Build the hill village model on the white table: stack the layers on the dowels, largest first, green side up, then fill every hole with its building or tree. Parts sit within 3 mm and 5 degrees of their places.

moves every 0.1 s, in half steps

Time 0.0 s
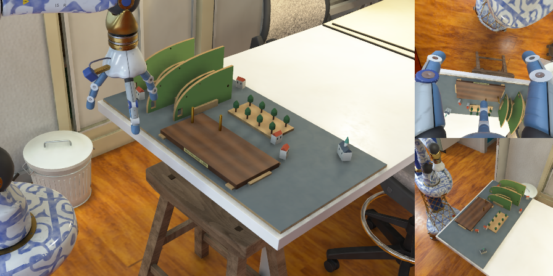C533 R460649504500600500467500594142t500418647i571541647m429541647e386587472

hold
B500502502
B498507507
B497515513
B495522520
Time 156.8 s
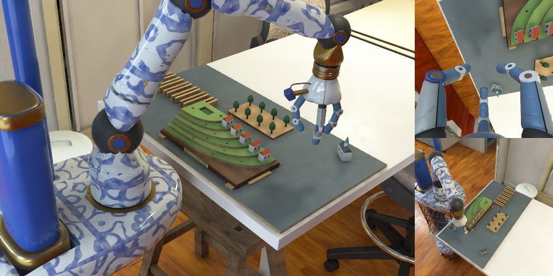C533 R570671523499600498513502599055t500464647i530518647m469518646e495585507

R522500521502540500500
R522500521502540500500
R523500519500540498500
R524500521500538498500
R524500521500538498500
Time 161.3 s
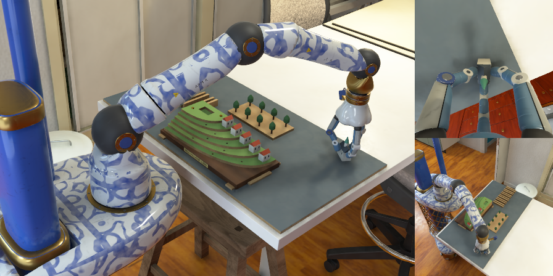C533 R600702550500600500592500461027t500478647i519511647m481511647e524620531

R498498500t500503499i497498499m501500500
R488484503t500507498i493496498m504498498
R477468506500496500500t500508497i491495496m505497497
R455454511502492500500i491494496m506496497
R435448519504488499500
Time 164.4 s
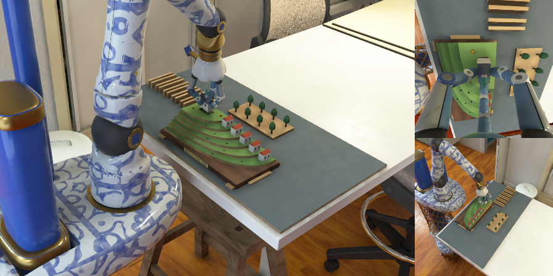C533 R507684578501598519598495517024t500480647i518510647m483510646e466577513

Ri494494497
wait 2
R500502500500500498500
R500504502499502496500
R500506502497502497500
R500508500
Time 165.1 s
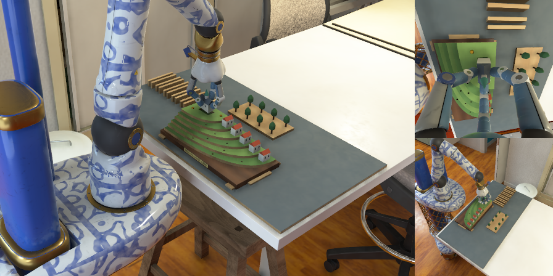C533 R507685579503598517599494516024t500480647i518510647m483510646e466577514

R500508500
R500506498
R499504496
R500502494
R501502498492500500500
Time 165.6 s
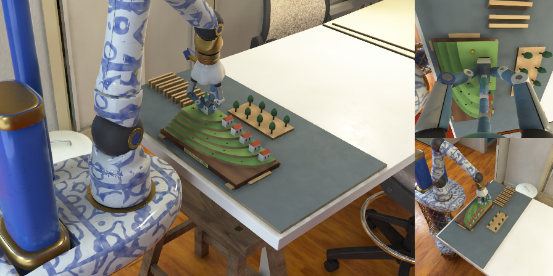C533 R507686578504599517599494516024t500480647i518510647m483510646e466577514

R501502504484500502500
R502504508479500505500
R502506508481500505500
R501506506488500503500
R501504504
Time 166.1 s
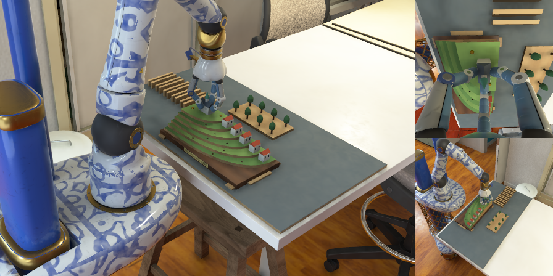C533 R507688579500600502599499517024t500480647i518510647m483510646e470579521

R500504502
hold
R498502500m501498499
hold
hold
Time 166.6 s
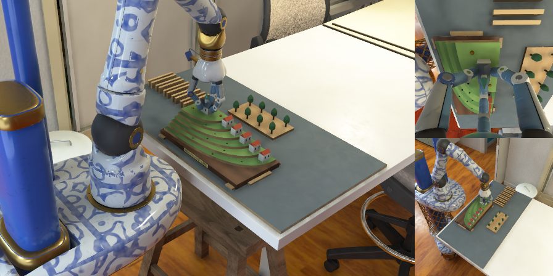C533 R507688579500600502599499517025t500479647i518510647m483510646e470580522

hold
R502500500t500503499i497497499m501499500
Rt500501500i500500501m501500500
R500502500t500499500i501500500m499501500
Rt500498500i501501500m498501500
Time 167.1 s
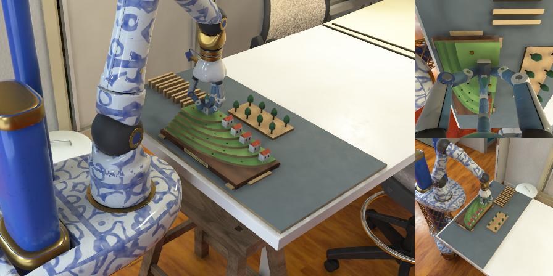C533 R507689579500600502599499517027t500478647i519511648m483510646e471580522

Rt500497500i502501499m497501500
R500498500t500497500i503501500m497502500
R500490500t500495499i504502499m496502500
R500480500t500497499
R502462500
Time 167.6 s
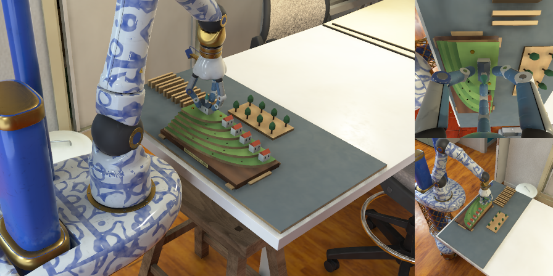C533 R507686579500600502599499517036t500473646i523513646m478512646e470579521

R506444500m498501500
R519428503498496500500
R539420507498492500500
R565436512498486500500
R584462516498482499500
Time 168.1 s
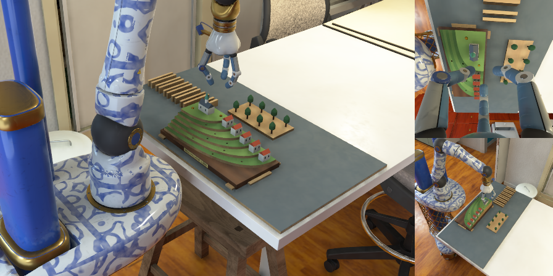C533 R518668581500600502597500524038t500473646i523514646m477513646e470579518

R595498517498482499500
R595530515498482499500
R584558514498484499500
R571574513500486498500
R556580509500488498500
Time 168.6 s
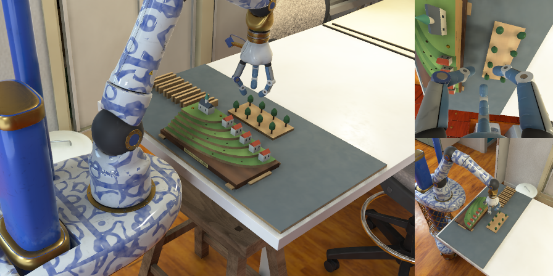C533 R540680584500600500593500538038t500473646i523514646m477513646e484587531

R541576506500490498500
R528562505
R517546504501496498500
R508526500
R502510500
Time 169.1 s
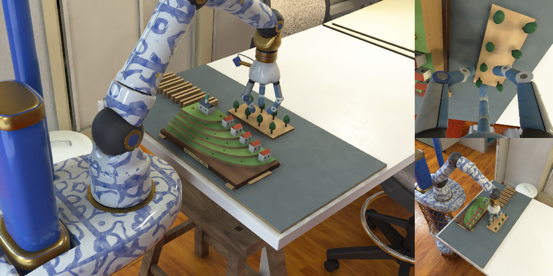C533 R545692585501600499591500542038t500473646i523514646m477513646e492593536

hold
hold
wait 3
R498518500t500504500i496498500m503498500
R498534500
R498538500t500504500i496498500m503498500
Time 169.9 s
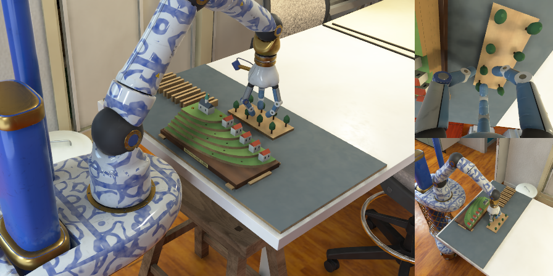C533 R545696585501600499591499542033t500476646i521512646m478512646e493594537

R500532498t500504500i496498500m504498500
R500520498t500504500i496498500
Rt500504500i496498500m504498500
Rt500504500i496497500m504498500
Rt500504500i496497500
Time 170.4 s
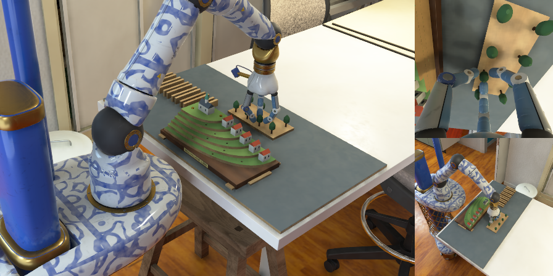C533 R545701585501600500591499542022t500482646i516510646m483510646e494595538

Rt500504500i496497500m504498500
R500496500t500504500i496498500m504498500
R500476498t500504500i496498500
R497452495500498500500t500501500i497498499m502499499
R490430484500496500500t500502498i496497497m504498497
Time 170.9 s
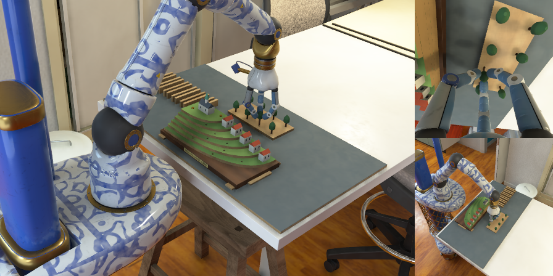C533 R545696585501600500591499542015t500485647i513507647m486509647e492593537

R480418472498494500500
R467418453498490500500m503498498
R457430435500486502500i496499498
R447454421500484502500
R438478410499482502500
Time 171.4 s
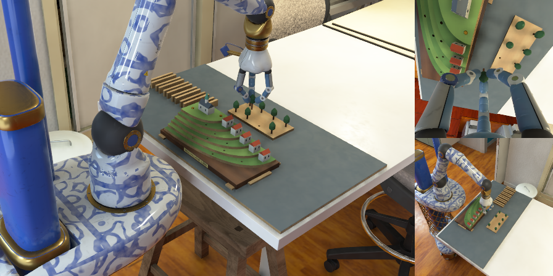C533 R535677571501600501586498551014t500485646i512507646m486508646e479582521

R438502409498480500500
R439520412499482502500
R451538428499486502500
R464548447499488502500
R480544470
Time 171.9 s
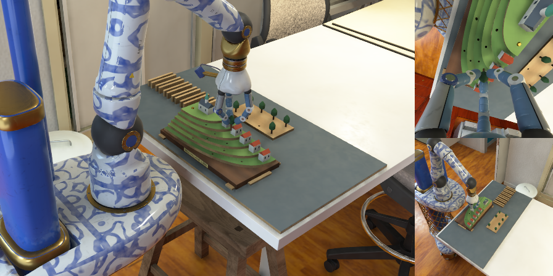C533 R521684551501600501577499564014t500485646i512507646m486508646e467577509

R491534488498498500500
R497520497
R500508498
R500502500
hold
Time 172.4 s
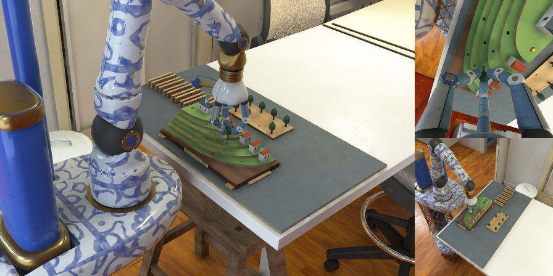C533 R520689550501600500577499564014t500485646i512507646m486508646e468577510

hold
hold
hold
R498506500
R497512503
R499512502
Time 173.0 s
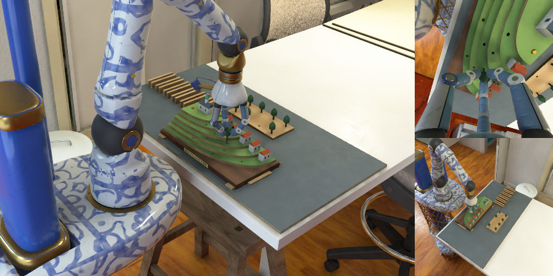C533 R519690550501600500577500564014t500485646i512507646m486508646e469577510

R502508500
R502506500500500498500
R500508500
R498508500
R500508500
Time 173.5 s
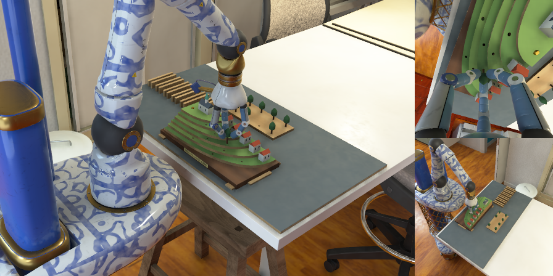C533 R519692550502600500577499564014t500485646i512507646m485508646e470577511

Ri498498499
hold
hold
R498494500
R498486500500500498500
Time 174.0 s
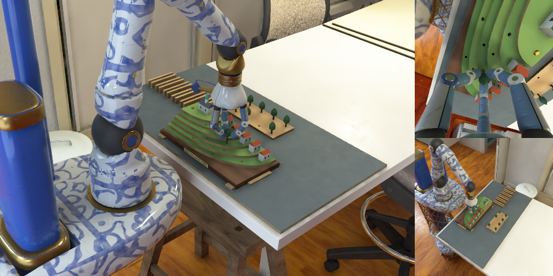C533 R519692550502600500577499564014t500485646i512507646m486508646e470577511

R498486500499500496500
R500490500497500497500
R500494502497500497500
hold
hold
